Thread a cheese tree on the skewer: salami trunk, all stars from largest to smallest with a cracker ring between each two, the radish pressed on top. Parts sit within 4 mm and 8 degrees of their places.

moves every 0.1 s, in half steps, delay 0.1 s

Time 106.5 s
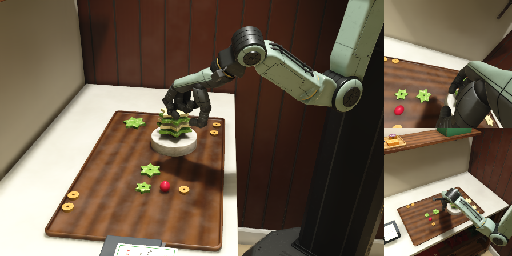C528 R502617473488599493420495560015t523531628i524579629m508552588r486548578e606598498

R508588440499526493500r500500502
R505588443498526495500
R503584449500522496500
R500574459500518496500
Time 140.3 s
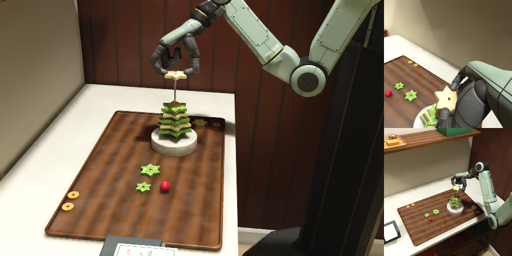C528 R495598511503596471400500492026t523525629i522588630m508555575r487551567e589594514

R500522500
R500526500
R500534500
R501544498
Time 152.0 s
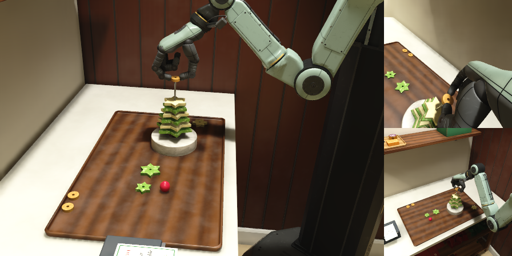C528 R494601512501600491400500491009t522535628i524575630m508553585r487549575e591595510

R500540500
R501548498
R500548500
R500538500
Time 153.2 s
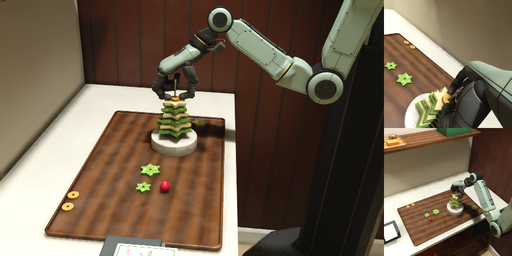C528 R494616512501600491400500491009t522535628i524575630m508553585r487549575e599597509

hold
R502500501
hold
hold
R501498498
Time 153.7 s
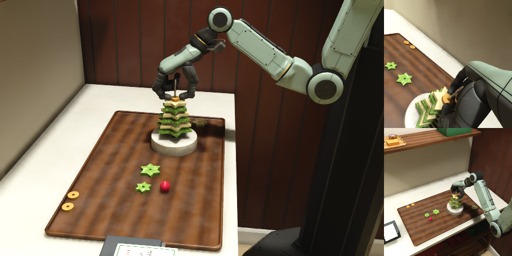C528 R494616512501600491400500491009t522535628i524575630m508553585r487549575e599597509

R501496498i500499500
R500494500i500501500
R501492503t500499500
R502476505t500498500i500501500
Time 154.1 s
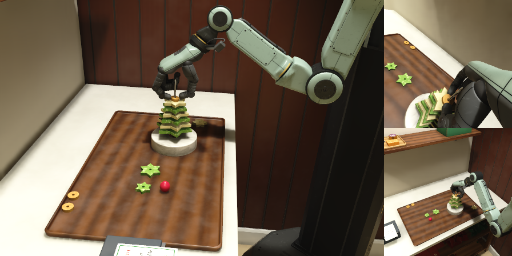C528 R494615512501600491400500491009t522535628i524575630m508553585r487549575e599597509

R501458507500498500500t500498500i500501500
R500438496498500499500t500496500i499505500m500500501r500500501
R496432474496500500500t500493501i499508500m500500503r500500503
R488462442496500500500t500490501i499510500m500500504
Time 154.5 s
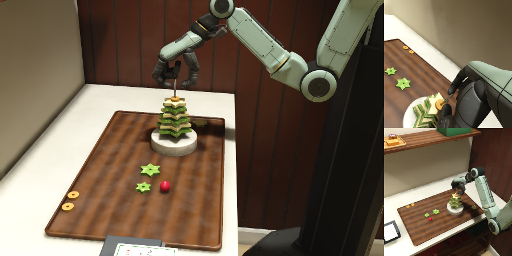C528 R495604511500600490400500491015t522532628i523579630m508553585r487549576e595596510

R479504417496500498500t499492502i499509500r500500503
R471538416t500496500m500500502
R466558427497498501500
R466574437496498500500
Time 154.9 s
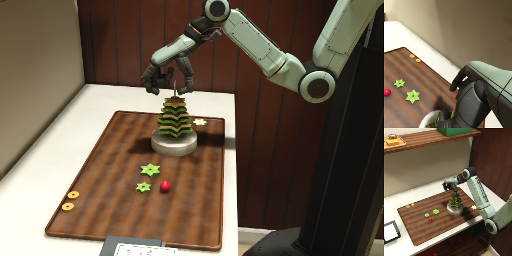C528 R490607495501599488400500491029t522523629i522589630m508552589r487549579e591595507

R468582447
R473588451497500501500
R480592455497500503500
R486594457497502503500
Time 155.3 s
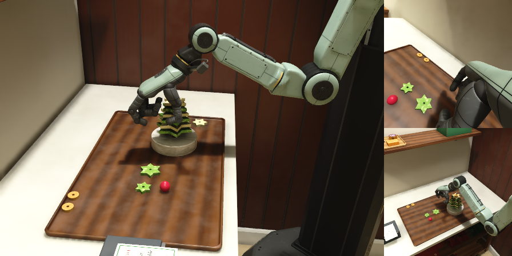C528 R483625483502599486401501490029t522523629i522589630m508552589r487549580e592595504

R491594461
R496584470497500501500
R498570475
R500548485
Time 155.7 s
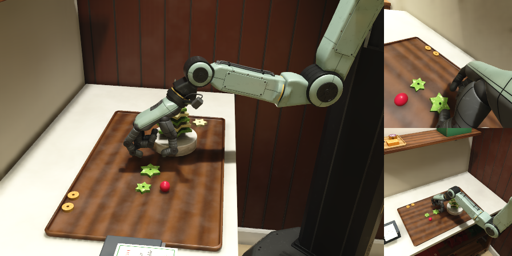C528 R481644475502599485400501490029t522523629i522589630m508552589r487549580e594596502

R501526492
hold
R500502500
hold
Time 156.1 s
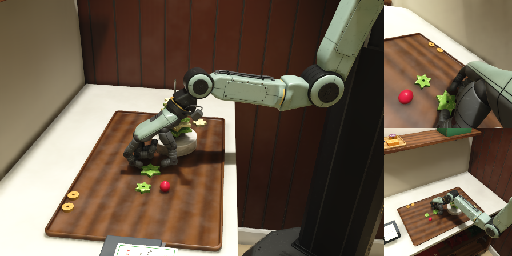C528 R481649473502599484400500490029t522523629i522589630m508552589r487549580e595596502

hold
hold
R497512501
R494524504
R495524502
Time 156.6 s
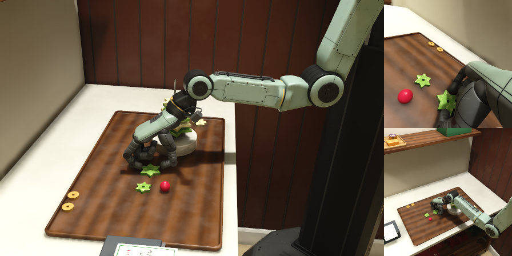C528 R481651473502599484400500490029t522523629i522589630m508552589r487549580e595596502

R497520501
hold
R503504499
hold
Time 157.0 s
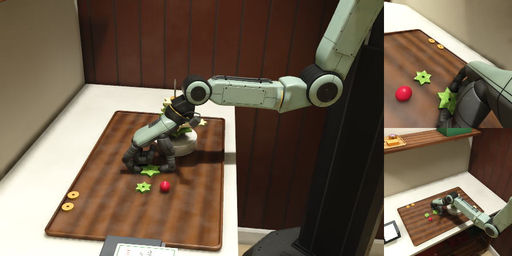C528 R480654473501599484400500490029t522523628i522589630m508552589r487549580e594596502

R502504501500498500500
hold
hold
Rt499501500i500499500
Rt500504500i501495500
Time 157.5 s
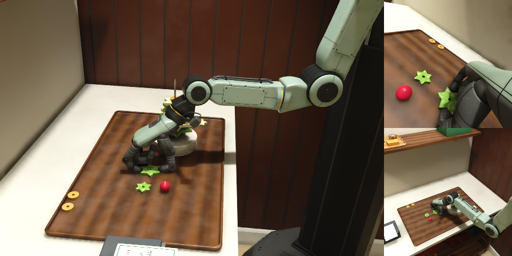C528 R480654473501599485401500490028t522523628i522589630m508552589r487549580e594596502

hold
Rt500505500i500495500
Ri500496501
Rt500504500i500499500
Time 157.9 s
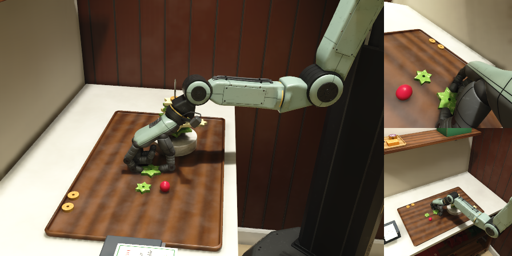C528 R480654474501599485401500490023t522526628i522584630m508552589r487549580e594596502

Rt500501500i500499500
R501504498t500503499i501497499m500500496r500500497
R501502498
R501490498t500504499i501495499m500500496r500500496
R500474500m500500496r500500497
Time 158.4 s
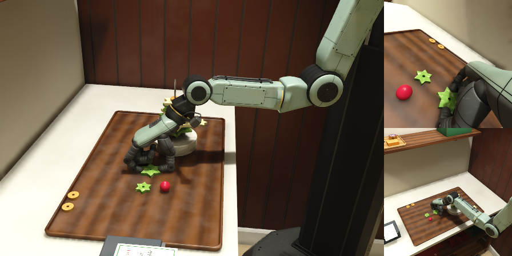C528 R480653474502599485401500490022t522527628i523584630m508553586r487549577e594596502

R502452505500502500500t500502499i500496499m500500496r500500497
R508432512t500501500i500497500m500500496r500500497
R511414520r500501497
R512404527t500502499m500500499
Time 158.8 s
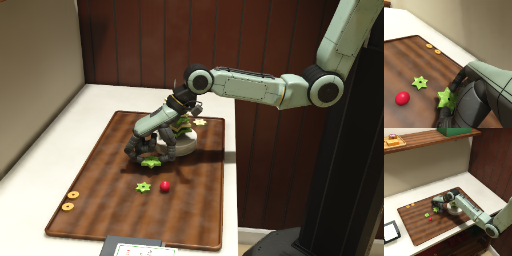C528 R481644475501599484400500491021t523528629i523584630m508553582r487549573e595596502

R514402534i501497499
R513404540t500503499i501496498m500500499
R515406546m500501498r500501499
R516408548i500495498m500501497r500501498
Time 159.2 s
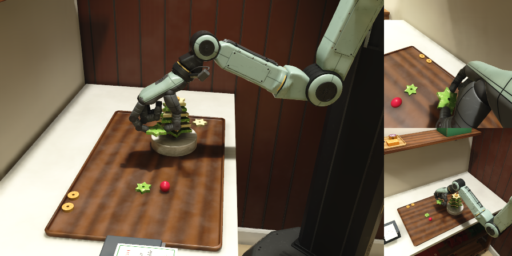C528 R484620483501599484400499491021t523528629i523584630m508553580r487550571e593596504

R520408550r500501497
R523412553m500500498
R525422563
R527438573
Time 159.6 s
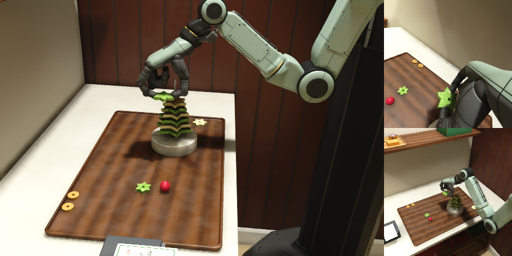C528 R488603493500599484400499491022t523528629i523584630m508554577r487551569e589595506

R525462574
R523486569501502498500
R516500548
R509502526i501496499
